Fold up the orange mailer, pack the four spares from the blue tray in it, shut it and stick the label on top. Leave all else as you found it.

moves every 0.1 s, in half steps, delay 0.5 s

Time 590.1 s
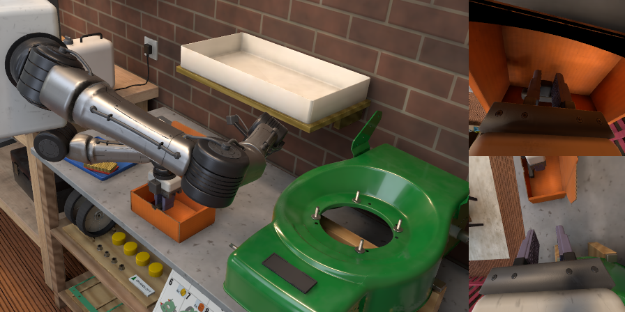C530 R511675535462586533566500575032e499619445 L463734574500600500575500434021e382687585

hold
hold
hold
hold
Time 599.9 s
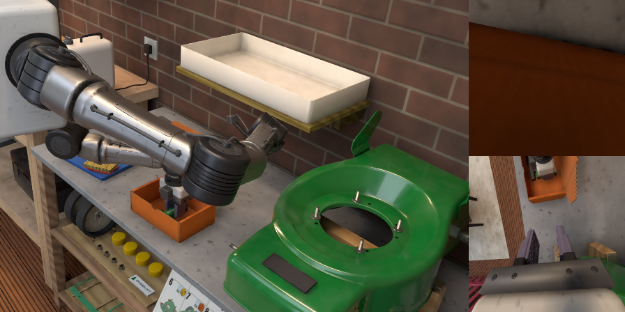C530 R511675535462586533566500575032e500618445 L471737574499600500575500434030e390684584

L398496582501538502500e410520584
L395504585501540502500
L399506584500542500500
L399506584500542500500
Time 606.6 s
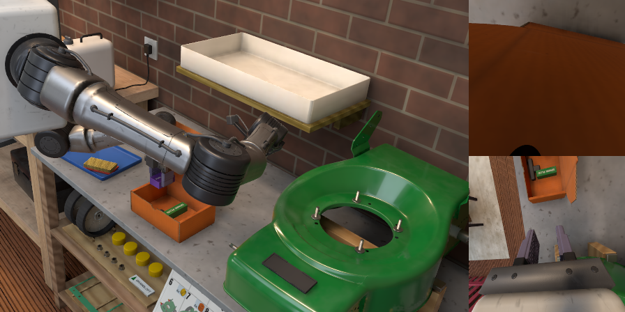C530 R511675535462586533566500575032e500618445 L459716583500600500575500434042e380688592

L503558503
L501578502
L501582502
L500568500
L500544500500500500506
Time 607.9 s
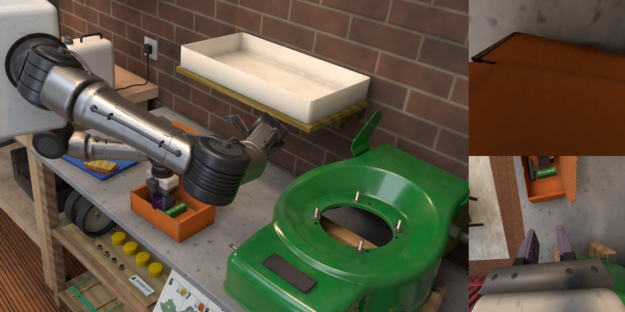C530 R511675535462586533566500575032e500618445 L460737584499600500575500434043e379688590

L500440500
L499408503e504496511
L490394509500506500517
L456424538500526500500
L420468564500546500500
L398496580501556502500
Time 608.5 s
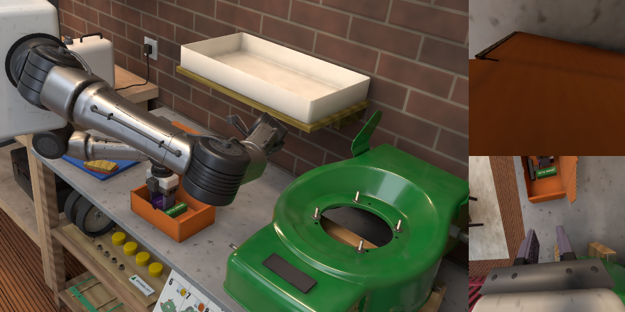C530 R511675535462586533566500575032e500618445 L460735584499600500575500434048e378688590

L396506582501558502500
L403510582500558500500
L402512585500558500500
L403512589501556502500
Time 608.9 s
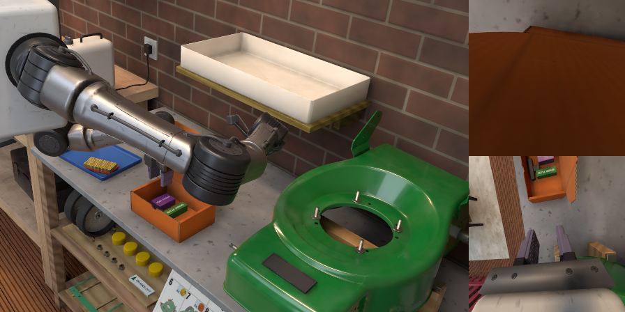C530 R511675534462586533566500575032e499618445 L456716587500600500569499428048e376688596

L407514589501556502500
L411516588500556500500
L417520582500552500500
L441528559500536500500
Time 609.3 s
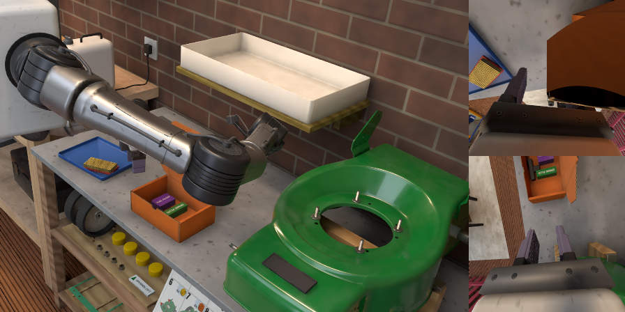C530 R511675535462586533566500575032e500618445 L434716605500600500532500405065e354686616

L470534531500520500500
L490526509
L497514503500502500500
hold
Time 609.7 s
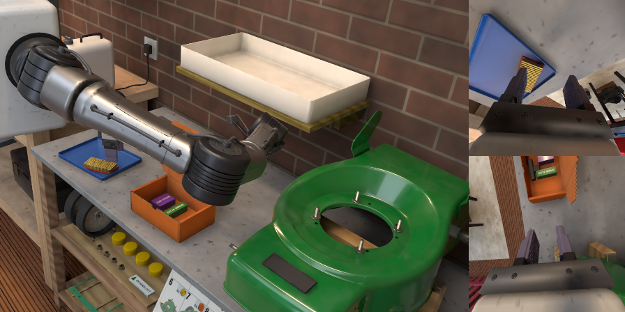C530 R511675535462586533566500575032e500618445 L413719624500600500489500401065e332673635

hold
hold
hold
hold
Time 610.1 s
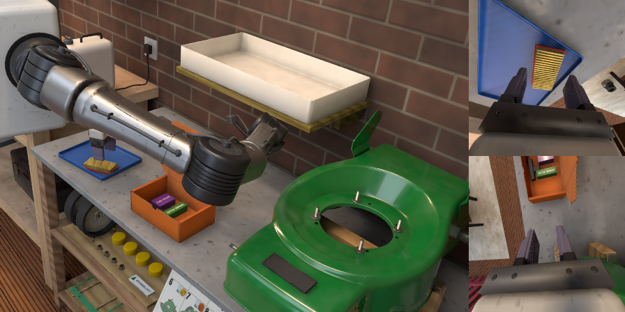C530 R511675535462586533566500575032e499618445 L405725633500600500471500404065e324666641

L503522495500502500500
L504546492500506500500
L504552492
L502544499
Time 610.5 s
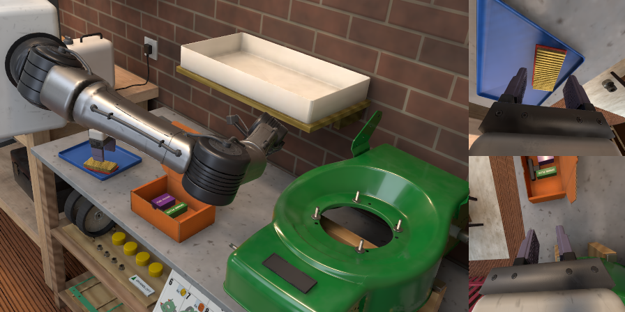C530 R511675535462586533566500575032e500618445 L404726633500600500471500404065e324666641

L499524503
L500508500
hold
L500500500500500500497
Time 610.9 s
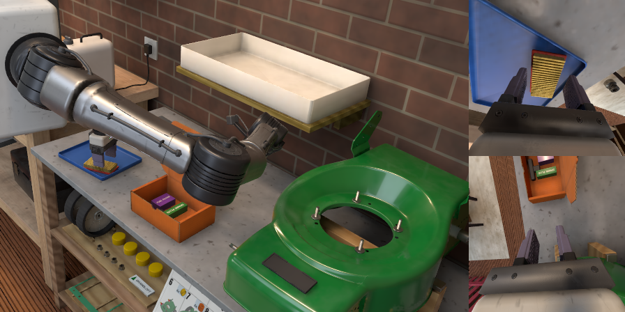C530 R511675535462586533566500575032e500618445 L405732632500600500468500405065e325668639

hold
hold
L500498500500500500497
hold
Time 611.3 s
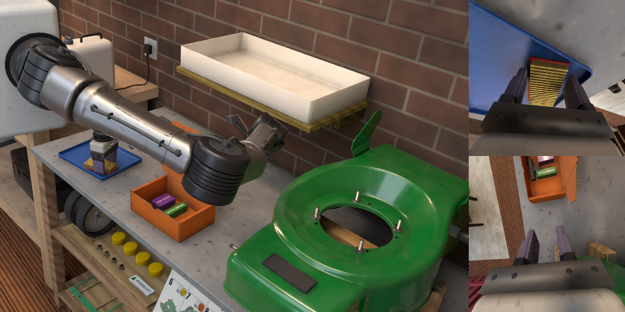C530 R511675535462586533566500575032e500618445 L405737632500600500468500405065e326670637

L500500500500500500497
hold
L500500500500500500497
hold
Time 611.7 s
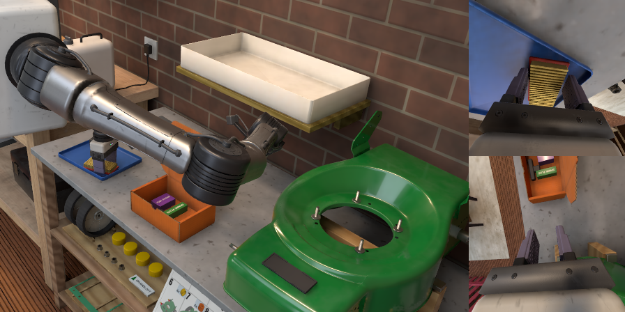C530 R511675535462586533566500575032e500618445 L405737632500600500468500405059e326670637

L500500500500500500497
hold
hold
hold
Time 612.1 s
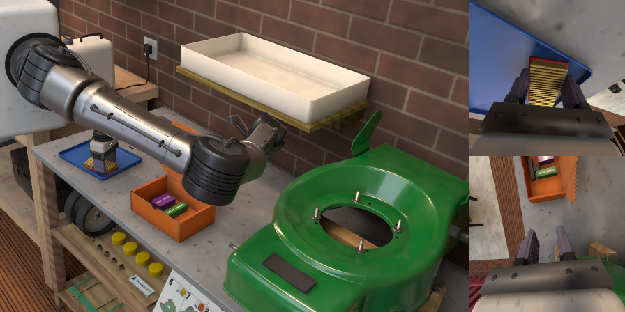C530 R511675535462586533566500575032e500618445 L405737632500600500468500405053e326670637

hold
Le504492513
Le511478534
Le517468545
L500500500e519464546
Le521466544
Le522466541
Le525468538
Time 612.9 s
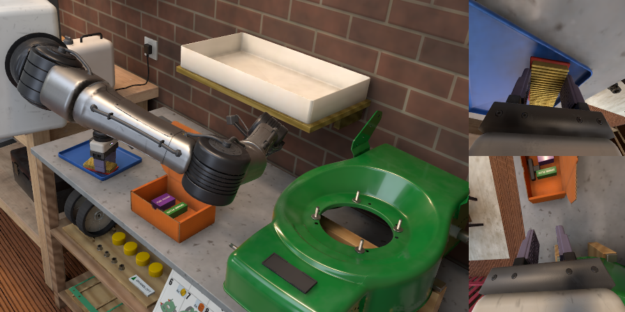C530 R511675535462586533566500575032e500618445 L405737632500600500468500405051e327667641

Le526468536
Le526468534
Le526470529
Le528470527
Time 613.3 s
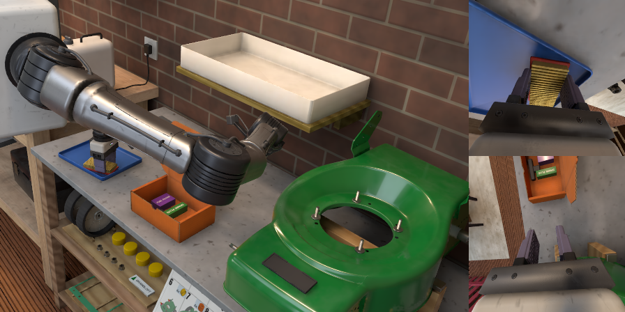C530 R511675535462586533566500575032e500618445 L405737632500600500468500405051e330662648

L500494500e525470525
L500468500e509470522
L504440494498498501500e497472518
L520424470498488501500e508486510
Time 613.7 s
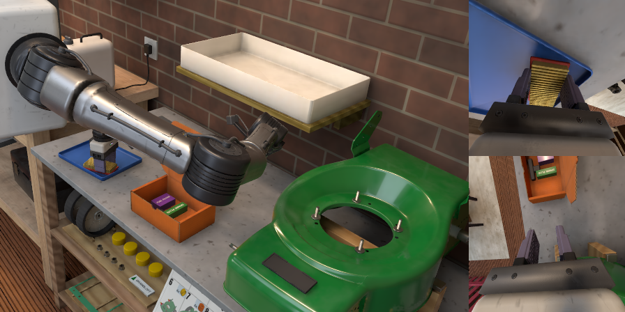C530 R511675535462586533566500575032e500618445 L405737632500600500468500405051e336654656

L541422440500478500500
L562444412500468500500
L575468400500460500500
L583482399500458500500
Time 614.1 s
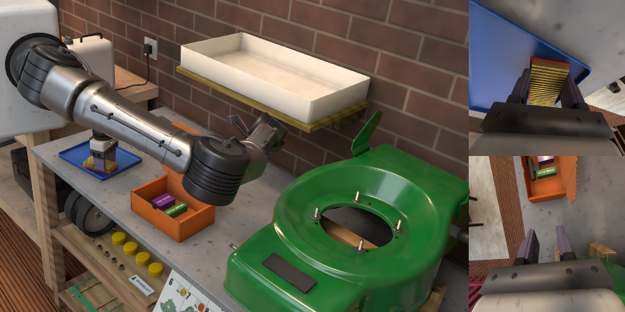C530 R511675535462586533566500575032e500618445 L405734632500600500468500405051e340648662

L588486404500458500500
L599492411500456500500e610550439
L604498418500456500500e612536436
L607498423500456500500e604532426
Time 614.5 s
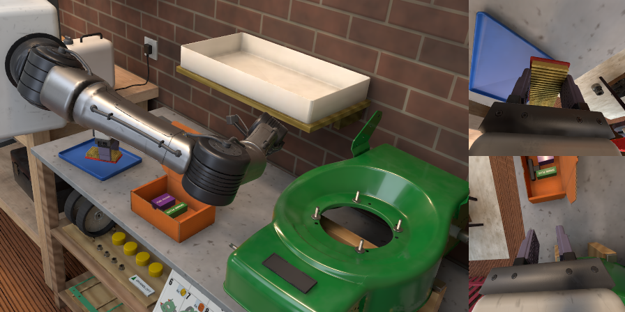C530 R511675535462586533566500575032e500618445 L415718618500600500488500401051e351654659

L605498423500456500500
L607500423499458498500
L608500425499458498500
L606500425500458500500
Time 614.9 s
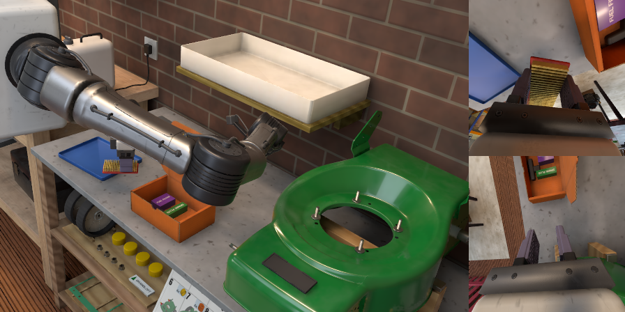C530 R511675535462586533566500575032e500618445 L433715599500600500516500401051e368664649

L599500430499460498500e583492407
L579498445499468498500
L552500466499478498500
L527502485
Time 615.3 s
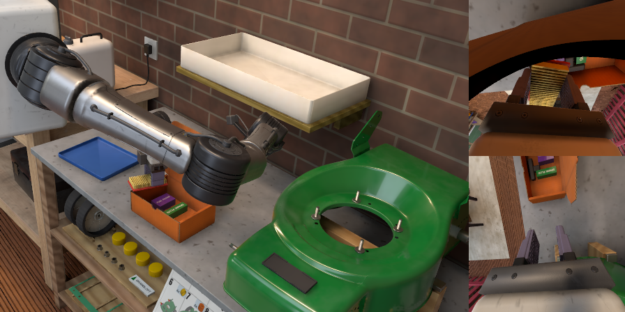C530 R511675535462586533566500575032e500618445 L456715582500600500548500412051e390670630

L511500496500496500500
hold
L500500500499500498500
hold
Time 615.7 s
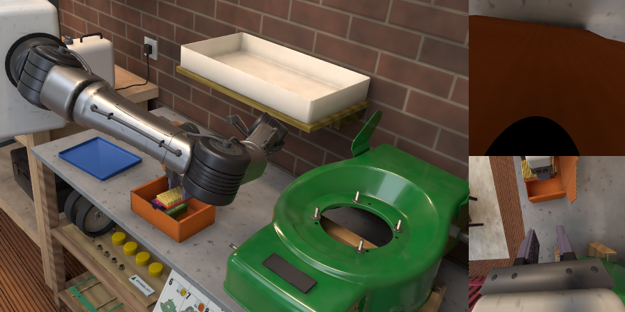C530 R511675534462586533566500575032e500618445 L477715567500600500571500430051e408669610

hold
L503528503
L506558504
L501578504
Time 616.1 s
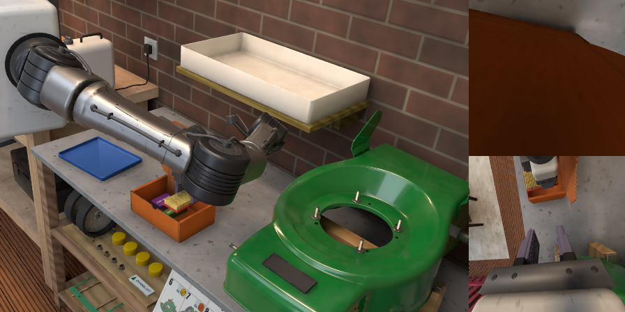C530 R511675535462586533566500575032e500618445 L481715565500600500575500434051e411668606

L500582500
L501568502
L500542500500500500507
L500520500
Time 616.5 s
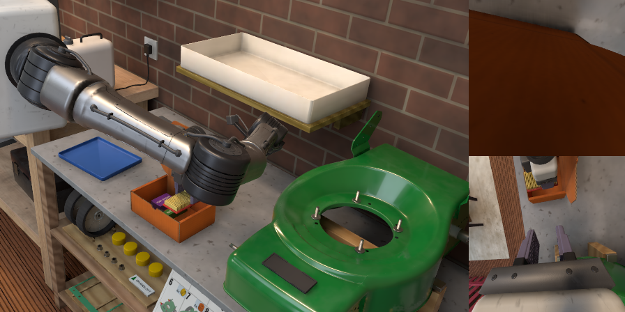C530 R511675535462586533566500575032e500618445 L481718565500600499575499434051e410669606

hold
hold
hold
hold
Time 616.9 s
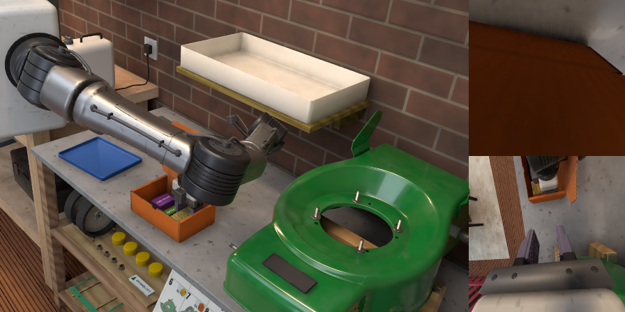C530 R511675535462586533566500575032e500618445 L482734565500600499575500434051e410671600

hold
hold
L500474500e503494516
L500442500
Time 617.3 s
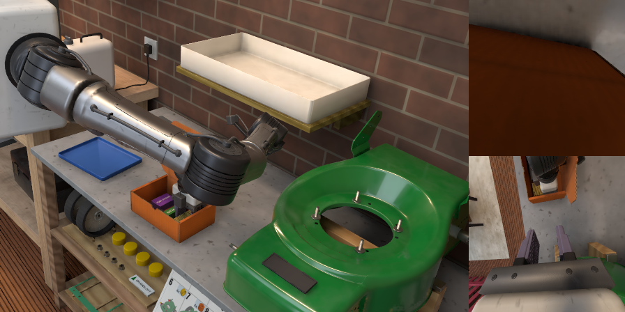C530 R511675535462586533566500575032e500618445 L482737565500600499575500434058e410671599

L501412504
L494394506500506500497
L464402526500530500500
L432422550501554502500e466488595
L414442564501568502500e453482608
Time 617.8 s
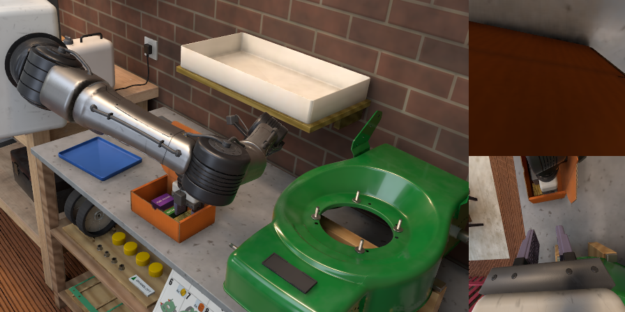C530 R511675535462586533566500575032e500618445 L482733565500600499575500434058e410670601

L409448570501574502497
L409450570500576500500
L414454570499578496497
L432458575496574487500
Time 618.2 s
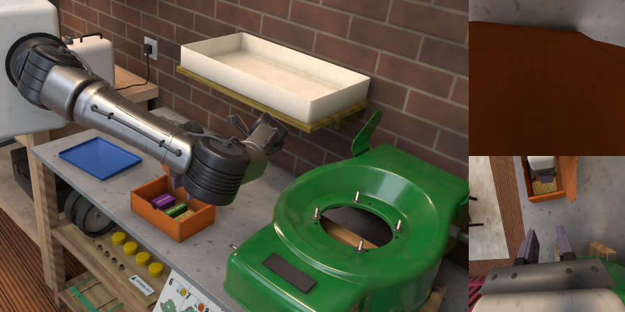C530 R511675534462586533566500575032e499618445 L477712569501600499564499423058e408668611

R499502504 L457462575493568477497
R501512523 L481466569489560468500
R503524547 L496472564486552463497
R502536577 L503476562484548463500
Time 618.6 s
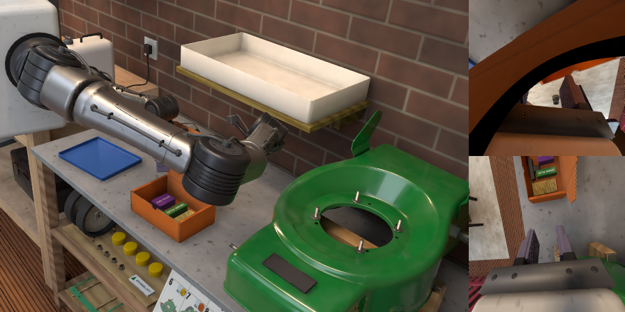C530 R511675535462586533566500575032e500618445 L457700584502600499514499401050e397663634

R503544592 L505476559484546463497
R502538577 L503480547488536470500
R500526552499500498500 L500486532491524480497
R502514527 L502494512494514489500
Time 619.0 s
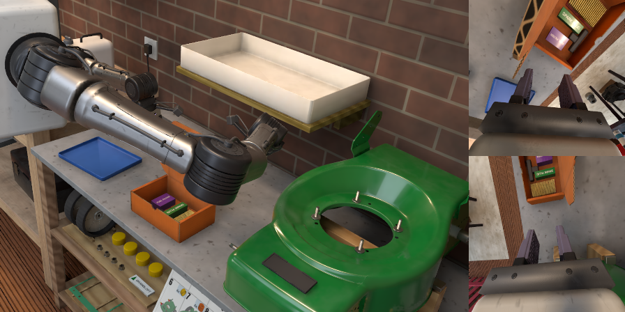C530 R511677538462586533566500575032e500619447 L449692599519597488464496407044e379654654

R502506512 L502498506499506496497
hold
L500500500500500500497
hold
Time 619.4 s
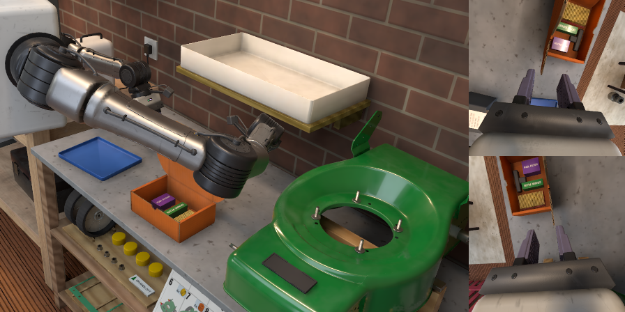C530 R511685555462586533566500575032e504626463 L450687611536588470437499422038e363646664

hold
R493514504 L506516494
R485530511 L515532489500502500500
R480540515 L520542483
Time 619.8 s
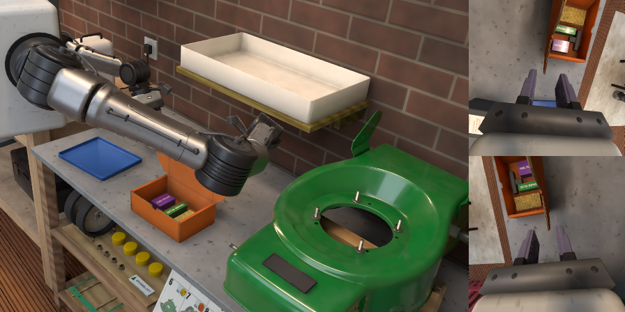C530 R512687558463587533566500575032e504628467 L450686612537587467434500425032e360644665

R480542515500502500500 L520544485500502500500
R481540513e496516514 L518540486
R485534511e498512513 L515534487
R492518509 L510518492
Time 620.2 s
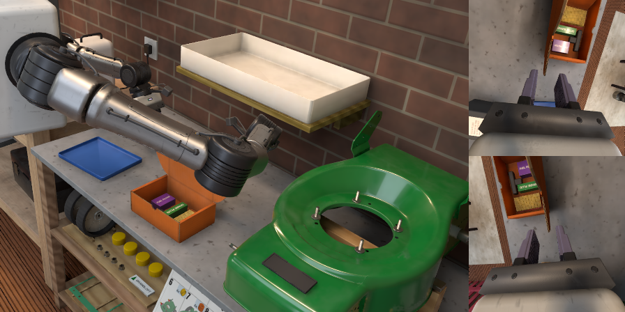C530 R510690559462587533566500575032e504630468 L452690611537587467433500425032e362646663

hold
L500500500
R499500498500500500468 L498500501500500500468
R499500498
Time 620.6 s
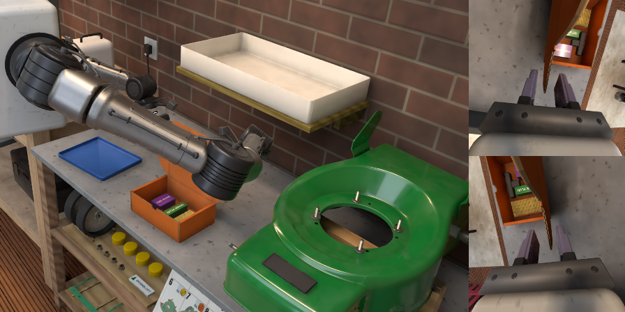C530 R506698562463587533567500574032e503633471 L455698608537587466433500426032e365650660

L500500500
hold
hold
hold
hold
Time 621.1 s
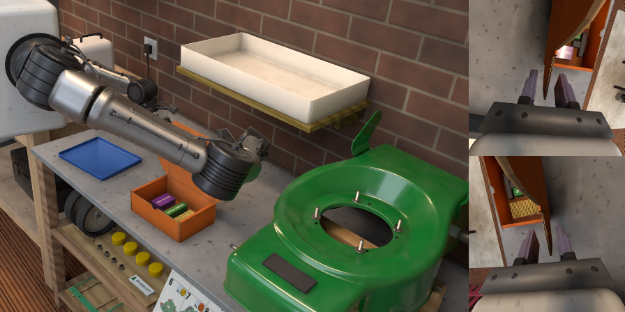C530 R506699562463587533567500574032e503634472 L456699608537587466433500426032e366652659

hold
hold
hold
R497500497502514499500 L497500497500488500500
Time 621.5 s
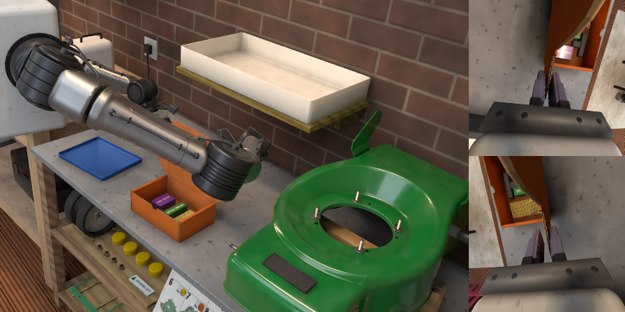C530 R506699562463587533567500574010e503634472 L456699608537587466433500426006e366652659

R492500494502528499500 L493500492502474499500e490508495
R489500491502536499500 L492500488502464499500
R489500491502538499500 L494500487499460498500
R487500492502542499500 L495500485499456498500
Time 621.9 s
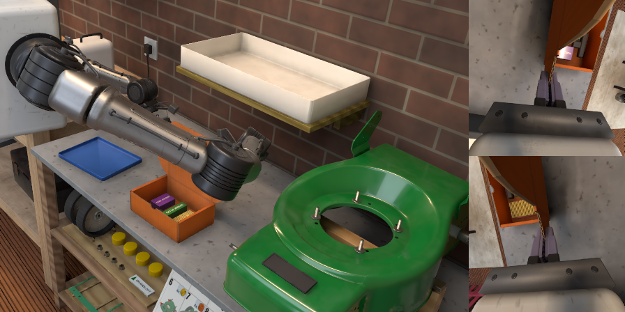C530 R506699562463587533567500574002e503634472 L456699608537587466433500426002e366652659

R485500492502546499500 L494500483499454498500
R483500493502550499500 L496500482499450498500
R484502495502554499500 L498500480499448498500
R482502495504556499500 L499502479501446497500
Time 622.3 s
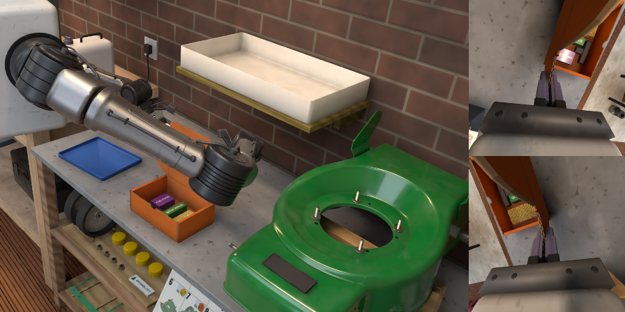C530 R504699561472587541581499558002e502634467 L455699606544587476449501414002e364654658

R480504496504556499500 L499502477501444496500
R475506495510556497500 L498504473503442491500
R473508494515558493500 L499508471508442487500e512552427
R471510495518558492500 L498510469509442482500
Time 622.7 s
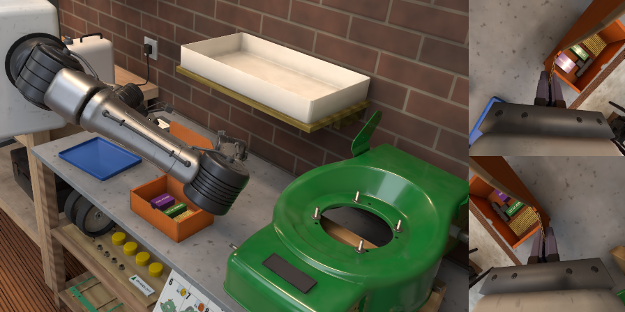C530 R500699559492586551598498520002e499635458 L453699602551586496489502401002e362664649

R472510499521556493500 L499510471508444480500
R475510500522550495500 L500510473508450480500
R479512499522544495500e449558500 L503510476508458480500
R481512500522538495500e452552501 L504512480508462479500e510520446
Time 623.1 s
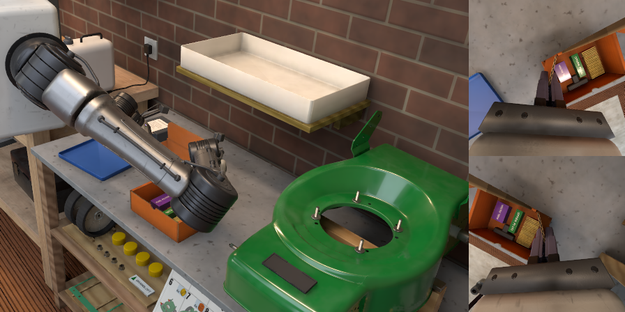C530 R496700558514583554598496482002e495641454 L453700598552583519528504404002e363673639

R481512500522534495500e449548500 L502512480508468479500
R482516497524522490500 L496516482514478479500
R482522491526510483500 L492522482520490477500
R485524486527504479500 L489524480524498477500
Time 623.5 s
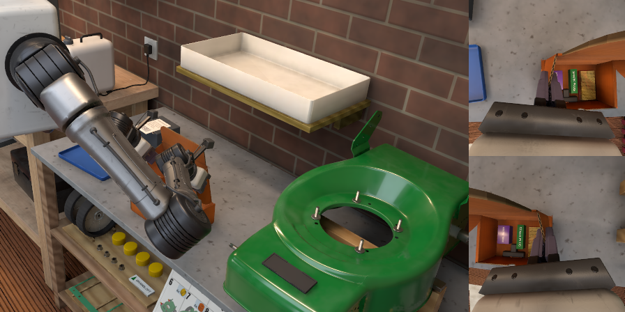C530 R490702557541573555582497443002e483656452 L452702592550573546565503424002e365683621

R486524488526500477500 L488524483526502477500
R490524489523494474500 L487524487528508482500
R492524488517488474500e470506480 L489524491527512487500
R494522489513488475500 L491522492525514492500
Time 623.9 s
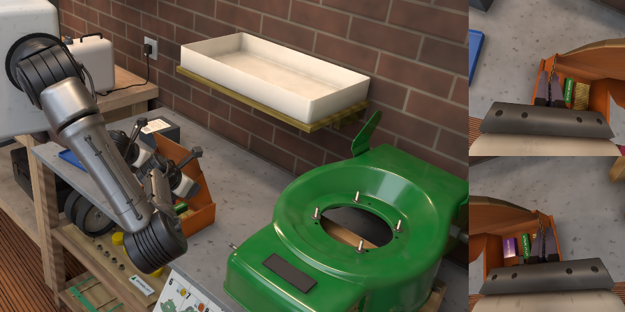C530 R487705556557560556568503427002e472666451 L452705588550560563580496440002e366687610

R497518490510490478500 L494518494521512493500
R496512495506492485500 L495512497514508498500
R497508499502496493500 L499508498506504500500
hold
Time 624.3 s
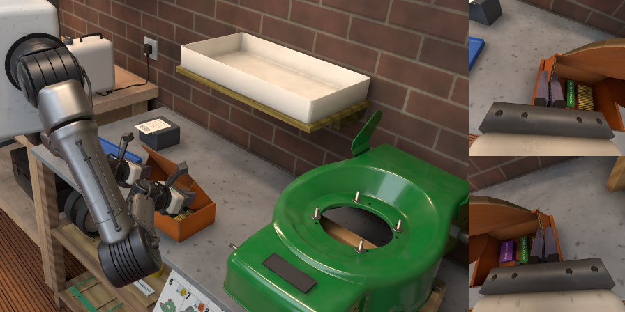C530 R484710553565537566570505429002e461670445 L449710585560537571578496437002e362688608

R499502503499498498500
hold
hold
L502500499501502502514
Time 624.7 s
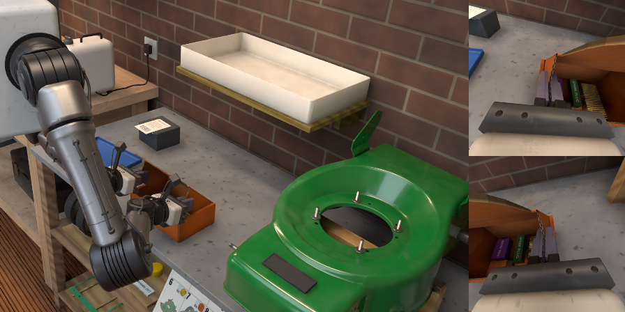C530 R484713552565524572574499433002e457671443 L447713585566524571574501432002e361687610

hold
hold
L502502499
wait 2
L491496490e501500502
L474490473e494504494
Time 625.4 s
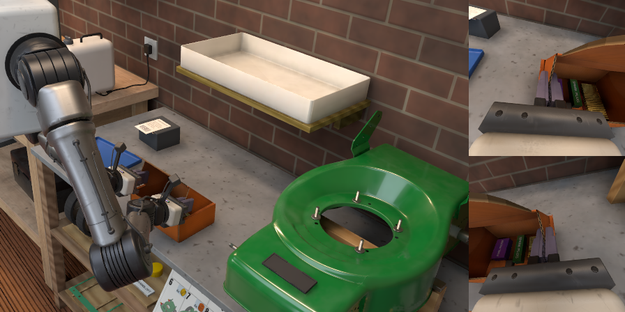C530 R484713552565524572575499434002e457671443 L447713585566524571573501432009e361687609

L459474465500506506484e477502501
L449448473500518519500e466494524
L451428493500528532500e465484554
L460416513499536540500e475474571
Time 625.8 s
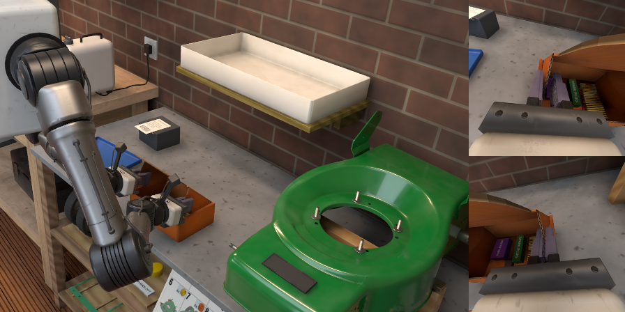C530 R484713552564524573575498434002e457671443 L448713585566525571573501432016e361687610

L475416519498540545500e493470574
R500500500 L490424516498540545500e516472562
L519444500498540545500e549478541
L549464484498542545500
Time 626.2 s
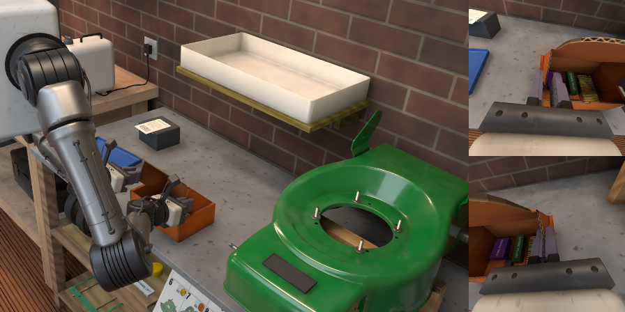C530 R484713552565524572575498434002e457671443 L438704578569532565566508425016e355686615

L572476474498542545500
L582484469498540545500
L568498463498540545500
L536520457497538543500
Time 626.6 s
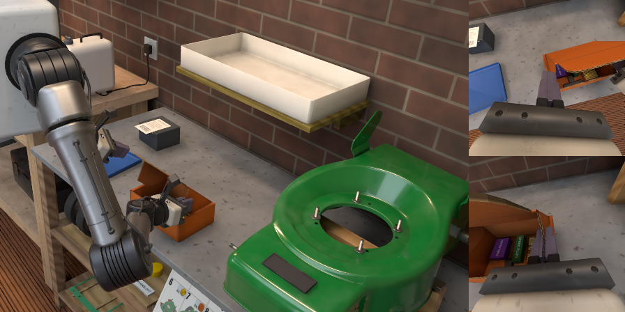C530 R484713552565524572575498434002e457671443 L433689581571554545540523411000e355681626

L508542460497532535500
L489560466498522526500
L484552478499514515500
L492528490500506506500
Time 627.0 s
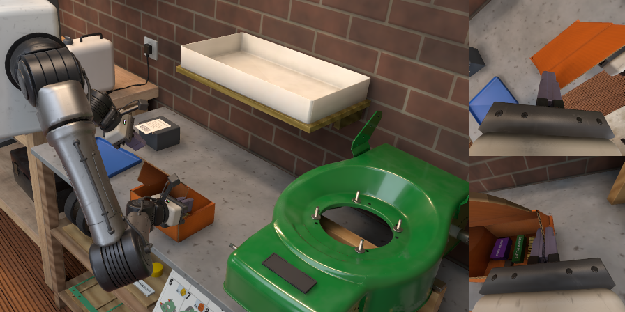C530 R484713552565524572575498434002e457671443 L449683575557580521496528404000e381677626

L505496503500506506500e513490508
L520464515498512513500
L542470531497520524500
L564508542499532536500
